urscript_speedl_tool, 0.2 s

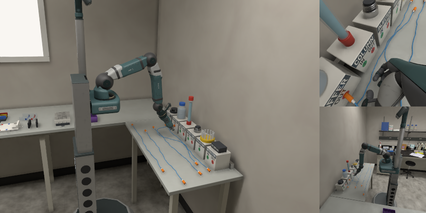R 125 812 1831, 23 60 77, 45 63 -63, 15, tips 17 26 106, 17 69 108, 6 44 75. Camera 897, 1 34 94, 100 -4 0

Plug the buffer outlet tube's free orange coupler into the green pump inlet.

speedl(in_tool([0.024, 0.114, -0.203, -0.25, -0.40, -0.88]), a=5)
rq_move(214)
set_thumb([0.000, 0.000, 0.000])
set_index([0.000, 0.000, 0.000])
set_middle([0.000, 0.000, 0.000])
